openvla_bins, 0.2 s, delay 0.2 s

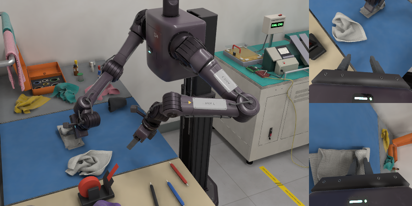R -404 128 1628, -62 26 73, -28 -95 10, 19. L -88 161 1421, -53 61 59, 35 -47 81, 59. Base. Camera 1744, -1 -86 -50

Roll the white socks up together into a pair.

129 127 125 124 129 126 55 128 128 128 128 128 128 137 128 128 128
